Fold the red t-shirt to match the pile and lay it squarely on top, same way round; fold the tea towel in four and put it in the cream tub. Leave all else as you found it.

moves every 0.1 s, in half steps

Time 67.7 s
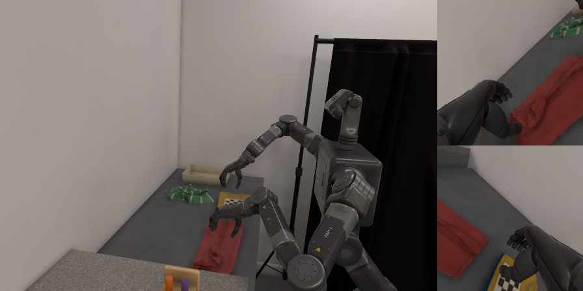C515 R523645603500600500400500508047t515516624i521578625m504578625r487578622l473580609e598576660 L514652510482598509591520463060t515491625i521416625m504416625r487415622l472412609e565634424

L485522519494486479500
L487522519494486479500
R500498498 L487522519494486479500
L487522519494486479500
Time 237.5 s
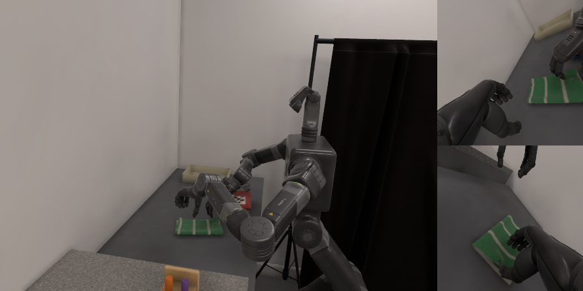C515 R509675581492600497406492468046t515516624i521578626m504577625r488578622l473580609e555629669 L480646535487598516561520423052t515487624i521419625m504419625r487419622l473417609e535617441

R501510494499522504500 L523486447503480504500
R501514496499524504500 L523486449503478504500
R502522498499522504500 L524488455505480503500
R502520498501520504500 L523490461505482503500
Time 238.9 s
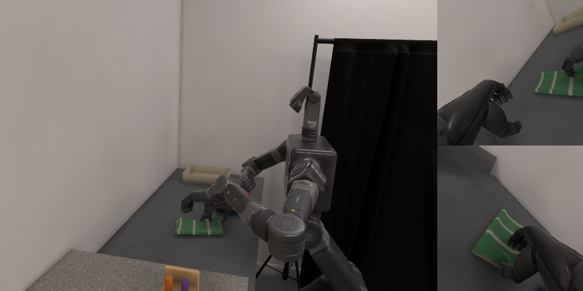C515 R509680580488599499401488490046t515516624i521578626m504577625r488578622l473580609e555639661 L487643521480597516574526438052t515487624i521419625m504419625r487419622l473417609e551607428

hold
L500498502
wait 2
R500502500
R500506500
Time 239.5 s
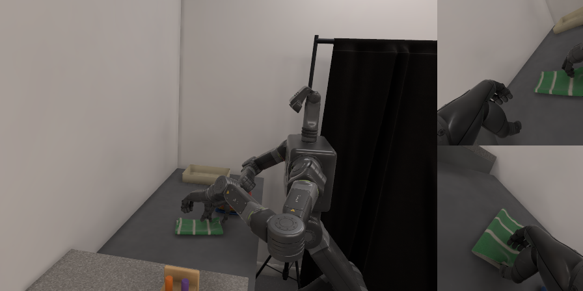C515 R508681580488599499401488490046t515516624i521578626m504577625r488578622l473580609e556639661 L487643521480597516574526438052t515487624i521419625m504419625r487419622l473417609e551608429

R500510502
R500510502
R500512502 L500498502
R500514500
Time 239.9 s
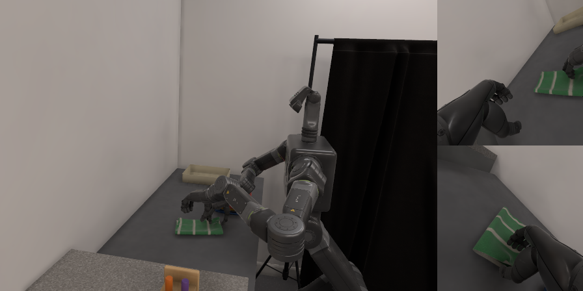C515 R508683580488599499401488490046t515516624i521578626m504577625r488578622l473580609e557640661 L486643521480597516574526438052t515487624i521419625m504419625r487419622l473417609e551608429

R500514502
R500512502
R500512502
R500510500
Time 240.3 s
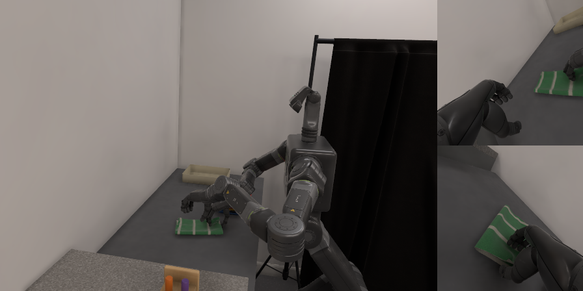C515 R508686580488599499401488490046t515516624i521578626m504577625r488578622l473580609e557641661 L486643521480597516574526438052t515487624i521419625m504419625r487419622l473417609e550608429

R500506502
R500506502
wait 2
Rt501504501i500494500m500495501r500495500l500496500
Rm500495500
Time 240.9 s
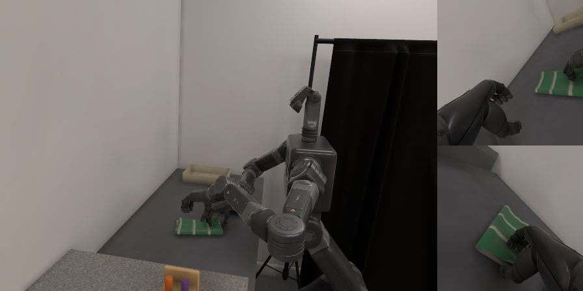C515 R508686580488599499401488490045t514516624i521577626m504576625r488577622l473579609e557641661 L487643521480597516574526438052t515487624i521419625m504419625r487419622l473417609e550608429

Rt501505500i500494500m500495500r500495500l500496500
Rt501505500i500494500m500494500r500495500l500496500
Rt501505500i500494500m500495500r500495500l500496500
Rt501505500i500494500m500495500r500495500l500496500
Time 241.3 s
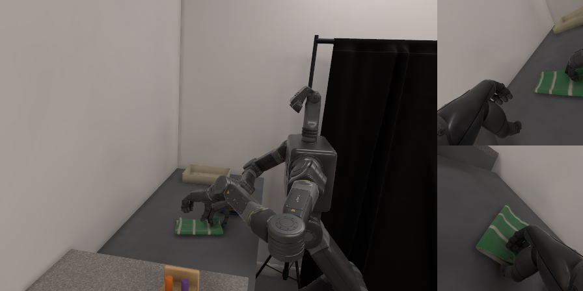C515 R509686580488599499401488490035t514518625i521568626m504569626r488570622l473574609e557641661 L487643521480597516574526438052t515487624i521419625m504419625r487419622l473417609e550608429

Rt501506500i500494500m500494500r500495500l500496500
Rt501506500i500494500m500495500r500495500l500496500
Rt500506500i500494500m500495500r500495500l500495500
Rt500507500i500494500m500494500r500495500l500495500
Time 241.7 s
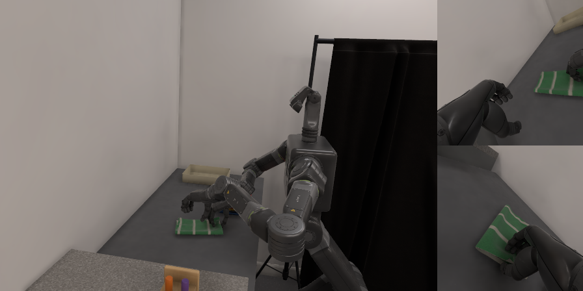C515 R508686580488599499401488490025t515522625i521561626m504563625r488564622l472569609e557641661 L487643521480597516574526438052t515487624i521419625m504419625r487419622l473417609e551608429

Rt500507500i500493500m500495500r500495500l500495500
R499506504t500508500i500493500m500494500r500495500l500494500
Rt500508499i500493499m500494499r500495500l500494500
Rt500508500i500493499m500494500r500495500l500494500
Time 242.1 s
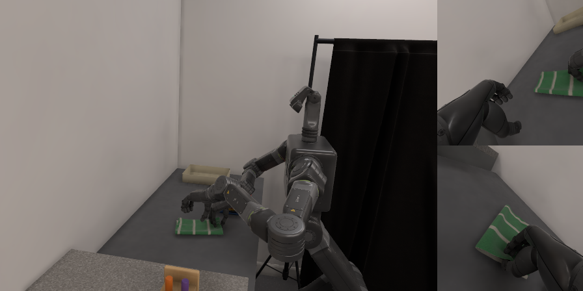C515 R508687580488599499401488490010t515529625i521553626m504555625r488558622l472561610e558641661 L487643521480597516574526438052t515487624i521419625m504419625r487419622l473417609e551608429

Rt500507500i500494499m500495500r500494500l500494500
Rt500506500m500495500r500494500l500494500
Rt501509499m500494499r500494500l500494500
Rt501511497i499495498m500497498r500494500l500493500
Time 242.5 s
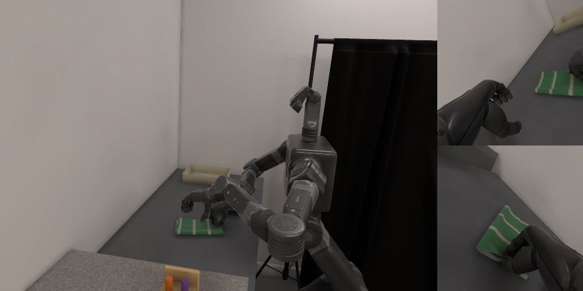C515 R508687580488599499401488490003t514532626i521549625m504551626r488552622l472555610e558641661 L487643521480597516574526438052t515487624i521419625m504419625r487419622l473417609e550608429

Rt503525491i498488495m501494497
Rt505537483i497482491m501490495
R501506504t506541480i498480490m501488494
hold
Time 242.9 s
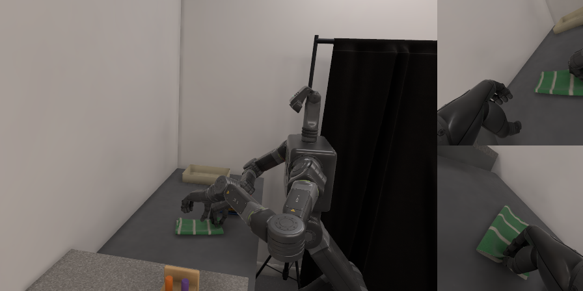C515 R508687580488599499401487490000t514534625i521548625m503550626r488547622l472549610e558641661 L487643521480597516574526438052t515487624i521419625m504419625r487419622l473417609e550608429

hold
Ri497479489
hold
hold
R501506504t506540480
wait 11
R501500504
R501494504
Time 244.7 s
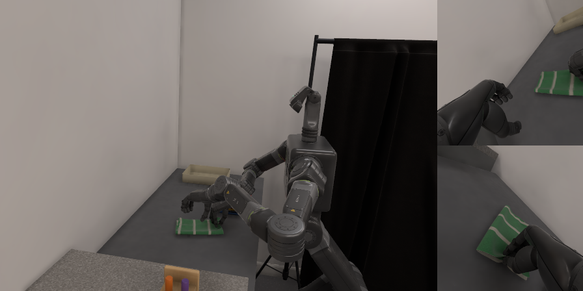C515 R508686580487599499401487490000t514535625i522549625m502550626r488547622l472549610e558641661 L487643521480597516574526438052t515487624i521419625m504419625r487419622l473417609e550608429

R499484504e493488503
R497476505e489486504
R496470503e490488502
R496470501498500500500e490490502
